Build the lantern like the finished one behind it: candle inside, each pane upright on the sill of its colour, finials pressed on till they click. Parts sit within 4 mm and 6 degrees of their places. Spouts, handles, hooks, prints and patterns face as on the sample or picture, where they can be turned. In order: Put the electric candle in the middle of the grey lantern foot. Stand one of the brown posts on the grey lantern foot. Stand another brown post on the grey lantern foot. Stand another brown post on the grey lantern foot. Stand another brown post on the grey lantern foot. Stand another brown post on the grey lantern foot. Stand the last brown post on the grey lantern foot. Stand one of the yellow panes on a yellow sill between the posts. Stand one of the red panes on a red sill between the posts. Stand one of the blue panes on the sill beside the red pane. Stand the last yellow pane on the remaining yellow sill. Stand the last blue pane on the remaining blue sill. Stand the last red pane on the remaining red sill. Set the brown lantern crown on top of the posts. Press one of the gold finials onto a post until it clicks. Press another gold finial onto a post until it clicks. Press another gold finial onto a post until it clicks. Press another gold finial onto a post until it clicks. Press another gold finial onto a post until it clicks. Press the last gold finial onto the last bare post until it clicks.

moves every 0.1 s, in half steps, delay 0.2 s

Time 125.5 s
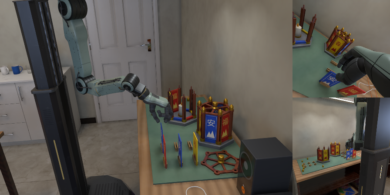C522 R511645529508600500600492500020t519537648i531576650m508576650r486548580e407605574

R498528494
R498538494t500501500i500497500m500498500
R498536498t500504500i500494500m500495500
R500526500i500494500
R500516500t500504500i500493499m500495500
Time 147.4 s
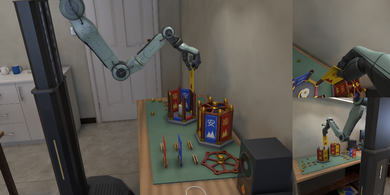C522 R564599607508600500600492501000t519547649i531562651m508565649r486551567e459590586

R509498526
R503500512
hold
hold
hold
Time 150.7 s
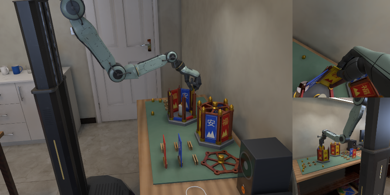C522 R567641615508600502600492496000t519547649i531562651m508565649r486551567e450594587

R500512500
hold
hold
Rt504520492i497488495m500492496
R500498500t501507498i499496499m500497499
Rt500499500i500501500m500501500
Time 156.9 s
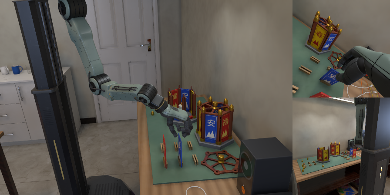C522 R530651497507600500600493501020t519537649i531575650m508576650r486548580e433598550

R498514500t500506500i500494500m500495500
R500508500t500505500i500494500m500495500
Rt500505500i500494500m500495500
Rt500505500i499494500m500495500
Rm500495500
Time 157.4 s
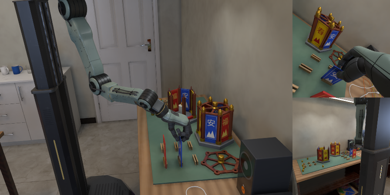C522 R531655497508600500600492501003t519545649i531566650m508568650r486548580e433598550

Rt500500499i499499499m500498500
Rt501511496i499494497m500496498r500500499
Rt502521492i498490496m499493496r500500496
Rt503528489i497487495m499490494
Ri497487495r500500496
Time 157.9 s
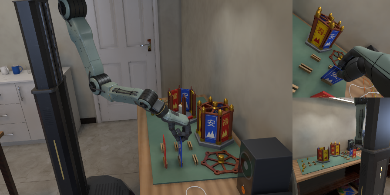C522 R531655497507600500600493501000t519546649i531564650m508565650r486548578e433598550

R500498502r500500497
R498488502r500500497
R498474500r500501497
R500450500
R502428504r500501497
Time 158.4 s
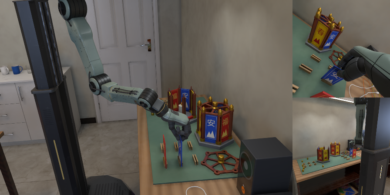C522 R530652497508600500600492501000t519547649i531564650m508565649r486549573e433599550

R501410514500496500500
R503402528500492500500m499489494r500501497
R505406548502486500500
R506420568502478500500
R510438585502474502500r500501499
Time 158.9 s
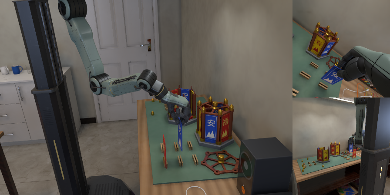C522 R531628504508600500599492507000t519547649i531564650m508565649r486550569e434598550

R511452597502470502500
R511458603502468500500
R509462605502468500500
R509462605502468502500
R511462603502470502500
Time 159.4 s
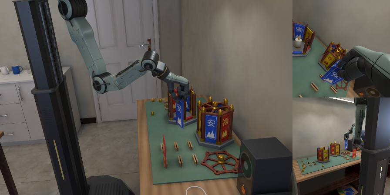C522 R533615529508600502594492534000t519547649i531564650m508565649r486551568e438598554

R513462603502470500500
R511462605502468500500
R511464605502468500500
R511468605502468500500
R510474607502468500500
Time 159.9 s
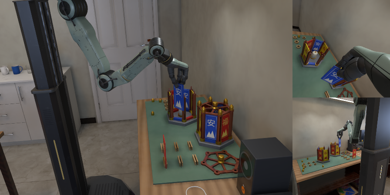C522 R536604558506600504580493559000t519547649i531564650m508565649r486551568e445596559

R510478607502468502500
R511484605502468502500
R511490599502470500500
R508494583502476500500
R505496564502480500500
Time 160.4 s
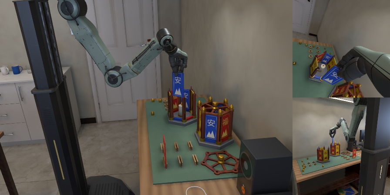C522 R539599586504600505560493580000t519547649i531564650m508565649r486551568e454593567

R504498544502486500500
R503500526502492500500
R501500510
hold
hold
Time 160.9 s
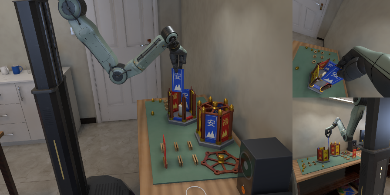C522 R540599597502600506550493586000t519547649i531564650m508565649r486551568e457592570

R500500500
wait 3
R498506504500502500500
R496514508
R496526508500502500500
R498536504
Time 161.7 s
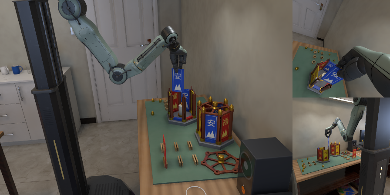C522 R540600598503600507551493586000t519547649i531564650m508565649r486551568e455592571

R500538500t504525490
R498534500
R500522500
R500510500
hold
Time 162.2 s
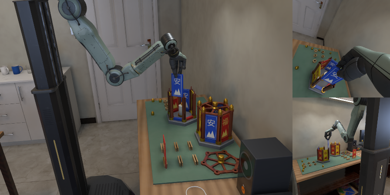C522 R539609599502600507551493585000t519547649i531563650m508565649r486551568e451595571

hold
hold
R500510498
R500524498502500498500
R498544498
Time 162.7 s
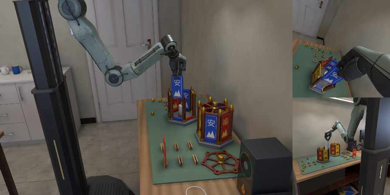C522 R539610599503600507552493585000t519547649i531564650m508565649r486551568e451595571

R498560498502500500500
R500574498
R500586500
R500590500
R500586500500500498500
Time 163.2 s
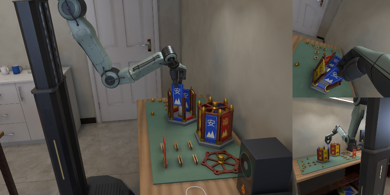C522 R539628598503600508551492585000t519547649i531563650m508565649r486551568e444598571

R500566500
R498546500
R498526500
R500514502
hold
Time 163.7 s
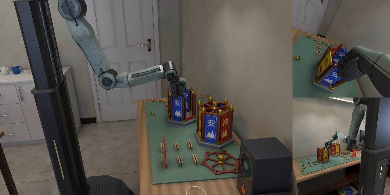C522 R539644598503600508551491585000t519547649i531563650m508565649r486551568e441599571

R500502500
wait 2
Rt503519493i497490496m499492496
R500500500t501507498i499497499m500497499
Rt500499500i500501500m500501500
hold
Rt500499500i500501500
Ri500501500m500501500
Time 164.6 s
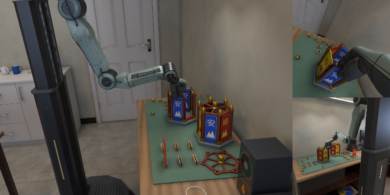C522 R539645598503600508551491585002t519545649i531565650m508567650r486551568e441599571

Rt500498500i500503500m500503500
Rt500494500i500508500m500508500r500499503
Rt501490499i500510499m500509500r500498507
R500496500t501493499m500506500r500497508
R500486500t500497500i500504500r500498508
R500470500
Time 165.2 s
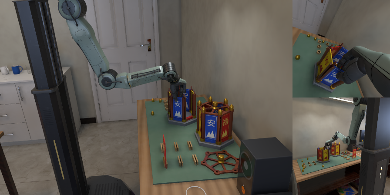C522 R539644598503600508551491585019t519537648i531575649m508576650r486549574e441599571

R500448500r500500503
R498428498
R498410494r500500501
R497406484500504502500
R490418463500510502500
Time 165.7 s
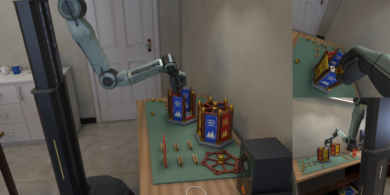C522 R539628598504600508551491585020t519537649i531576650m508576650r486548579e443598571

R483446441500516502500
R478482421500524500500
R475510407500528500500
R473526400500528502500
R473532402498526502500
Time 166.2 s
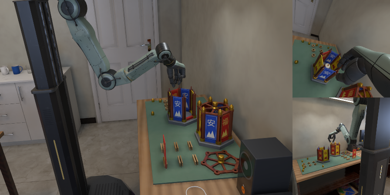C522 R534617580505600508566491575020t519537649i531576650m508576650r486548580e439599567

R475536403498528500500
R475536403498528500500
R473536402498528502500
R473534400498528502500
R473534400498528500500
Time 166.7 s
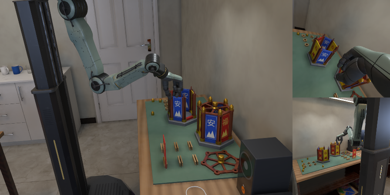C522 R527626553506600506583491555020t519537649i531576650m508576650r486548580e429602564

R473534402498528500500
R473536402498528502500
R473536402498528502500
R475534403496528500500
R475534403496528500500
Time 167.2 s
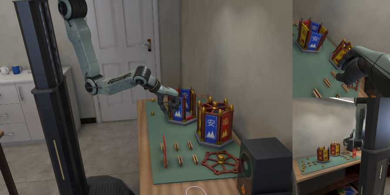C522 R520636526507600504595492531020t519537649i531576650m508576650r486548580e423603561

R475532405498528500500
R479530413498526500500
R482526429498520502500
R485520445498516502500
R492512464498512500500
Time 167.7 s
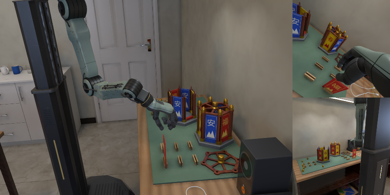C522 R513644502508600502599492508020t519537649i531576650m508576650r486548580e422602557

R495506478498506500500
hold
R500500498
hold
hold
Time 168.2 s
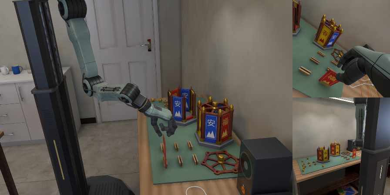C522 R512646496508600501600492502020t519537649i531576650m508576650r486548580e423602555

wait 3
R500506500
R500514500500502500500
R500526502
R500534502t500502500i500498500m500499500
R500532500498500500500t500506500i500495500m500496500
R498524500i500494500
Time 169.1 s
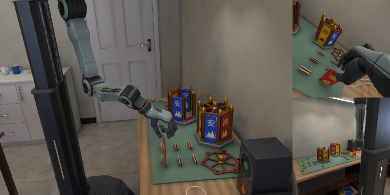C522 R512650496508600501600492502020t519537649i531576650m508576650r486548580e422602556

R500514500t500505500i499494500m500496500
R500506500t500505500i499494500m500495500
R500502500t500505500i500494500
Rt500505500i500494500m500495500
Rt500505500i500495500m500495500
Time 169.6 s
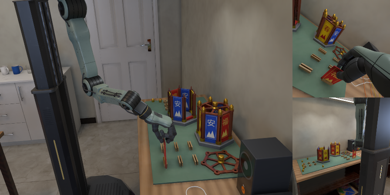C522 R512655496508600500600492502005t519544649i530568650m508570650r486548580e422602556

Rt500500499i500499499m500495500
Rt501506498i499495498m500499499
Rt502516495i498491497m500495497r500501498
Rt503526491i497488496m499492495r500500496
Rt503527489i497486494m499489494
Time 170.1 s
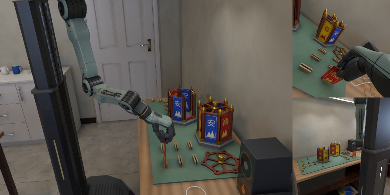C522 R512655496508600500600492502000t519545649i531564650m508566650r486548580e422602556

R500498502t503527489i496485494r500500497
R500488500r500500497
R500474500t503526489r500500497
R500450500r500501497
R502428504500502500500r500501497
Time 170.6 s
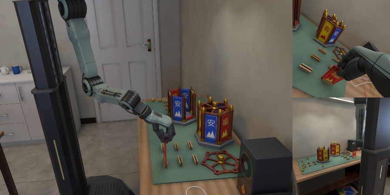C522 R512653496508600500600492502000t519548649i530564651m508566649r486549574e422602556

R507410514500504500500
R513402527500508500500r500501497
R522408545500514500500
R529422566502520500500
R536442582502524500500r500501498
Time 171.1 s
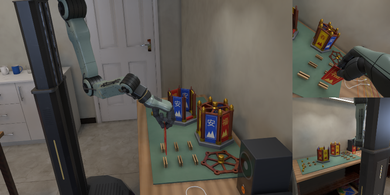C522 R514631500508600499600492496000t519548649i530564651m508566649r486550570e423602558

R541458590500526500500
R545464594500526500500
R545466594502528500500
R543466594502528498500
R543466594502528498500
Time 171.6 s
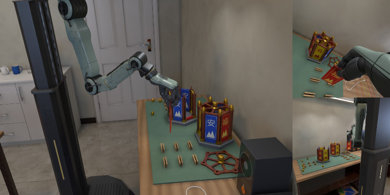C522 R524617524507600497596492473000t519548649i530564651m508566649r486551567e424603566

R543466594502526500500
R545466594502526500500
R545466596502528500500
R545466596500528500500
R545470596500528500500
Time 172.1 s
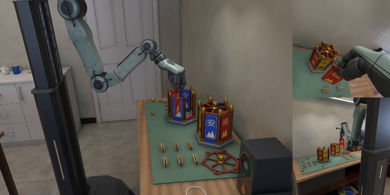C522 R536608550507600496585492449000t519548649i530564651m508566649r486551567e435601572

R545474596502528500500
R545478596502528500500
R545482596500528500500
R543488594500528500500
R541492590502526500500
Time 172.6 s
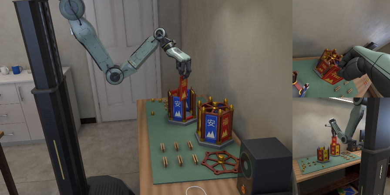C522 R549600577506600495568492427000t519548649i530564651m508566649r486551567e454593585

R534494578502522500500
R527496559500516500500
R520498537500512498500
R511500523
R503500510502502500500
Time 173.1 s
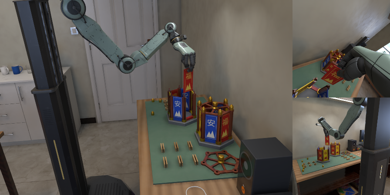C522 R558599598505600493551492414000t519548649i530564651m508566649r486551567e466583598

hold
hold
R500500498500500500500
hold
hold
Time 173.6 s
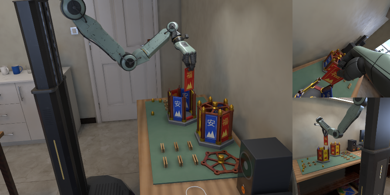C522 R559599600505600494549492413000t519548649i530564651m508566649r486551567e466582598

hold
R498508496
R498516492
R500528494
R500536498
R500538500
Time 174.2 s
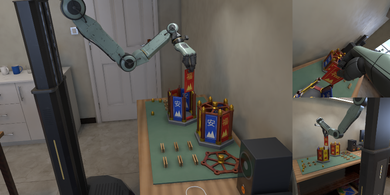C522 R559602599505600494549492413000t519548649i530564651m508566649r486551567e465583597

R500532500
R500520500
R500508500
R500502500
hold
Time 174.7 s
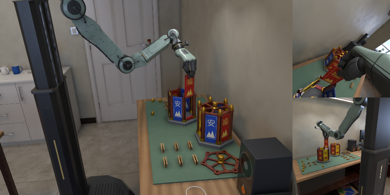C522 R559610599505600494549492413000t519548649i530564651m508566649r486551567e463585597

hold
R498510500
R498524498500500498500
R496542498
R496558500500500496500
R498574500
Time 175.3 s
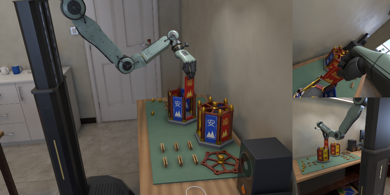C522 R559613598506600494549492413000t519548649i530564651m508566649r486551567e461587596

R498586500
R500590500
R500586500
R498568500
R500546500
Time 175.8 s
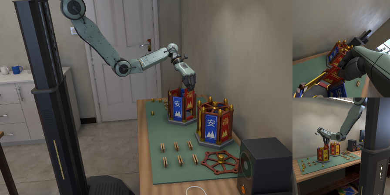C522 R559636598507600494549491413000t519548649i530564651m508566649r486551567e457590594

R500526500
R500512500
hold
hold
Rt503519493i498489496m499492496
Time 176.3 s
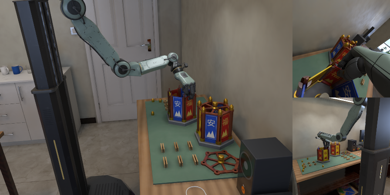C522 R559645598507600494549491413000t519548649i530564651m508566649r486551567e456590594

R500500500t501507498i500496499m500497499
Rt500499500i500501500m500501500
hold
R500500500i499501500m500501500
Rt500500499i499501500m500501500
Rt500498500i499503500m500503500
Rt500494500i500510500m500507500r500499503
Rt501490500i500510499m500510500r500498507
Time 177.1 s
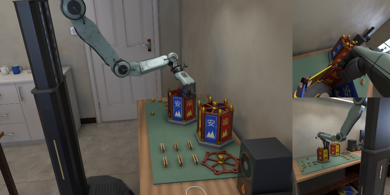C522 R559645598507600494549491413003t519545649i530567651m508568650r486551567e456590594

Rt501493500i501507499m500507500r500497508
Rm500503500r500498508
Rm500499500r500500505
Rr500500504
R500498500t500499500i500501500m500500501
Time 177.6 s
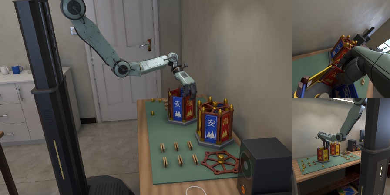C522 R559645598507600494549491413021t520537649i531576650m508577650r486548578e456590594

R500490500t500496500i500504500m500504500r500500501
R500480500t500492500i500508500m500508500
R500460500t500491500i500508500m500509500
R500440498i500506500m500506500
R500420496
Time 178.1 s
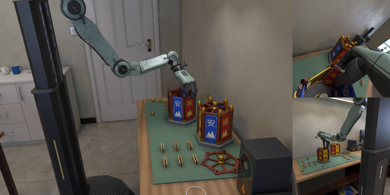C522 R559640598507600494549491413034t519530649i531583650m508583650r486548579e456590594

R500408492500498502500
R505408476500492502500
R508420458500488502500
R512448433500482502500
R517474413500474502500
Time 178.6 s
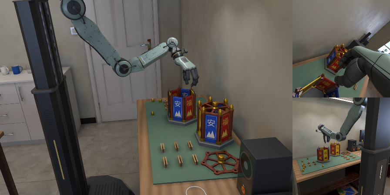C522 R560617593507600495554492416040t519527649i531586650m508586650r486548579e459589592

R519496403500470504500
R521506401500470502500
R519512403500472502500
R519512403500470502500
R519512401500470500500
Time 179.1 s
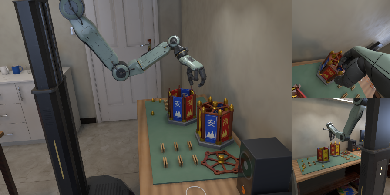C522 R565615568505600497574494433040t519527649i531586650m508586650r486548579e457592579

R519514399500472500500
R519514403500472502500
R517510411500474502500
R514508427500480500500
R511508444500484500500
